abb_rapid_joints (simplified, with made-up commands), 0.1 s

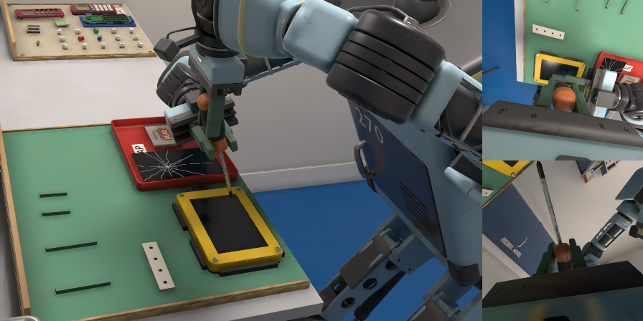R joints 66 42 -46 122 -61 37 -37, 412 -9 191, -2 100 0, -95 -2 31, 26. L joints 147 10 -99 95 119 -84 81, 432 -20 229, -1 -1 -100, 0 -100 1, 29. Torso joints 387. Base. Camera 758 813 708, -36 -78 -52, -93 35 13
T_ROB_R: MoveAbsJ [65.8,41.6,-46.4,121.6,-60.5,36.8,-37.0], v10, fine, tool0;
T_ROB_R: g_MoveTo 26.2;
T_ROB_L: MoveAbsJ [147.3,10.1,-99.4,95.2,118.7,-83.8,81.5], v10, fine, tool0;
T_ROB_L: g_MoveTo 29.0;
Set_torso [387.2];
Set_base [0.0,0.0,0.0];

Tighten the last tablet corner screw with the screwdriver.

T_ROB_R: MoveAbsJ [65.8,41.6,-46.4,121.5,-60.5,36.8,-37.1], v10, fine, tool0;
T_ROB_R: g_MoveTo 0.0;
T_ROB_L: MoveAbsJ [147.3,10.1,-99.3,95.2,118.8,-83.9,81.5], v10, fine, tool0;
T_ROB_L: g_MoveTo 0.1;
Set_base [-0.1,0.0,0.0];
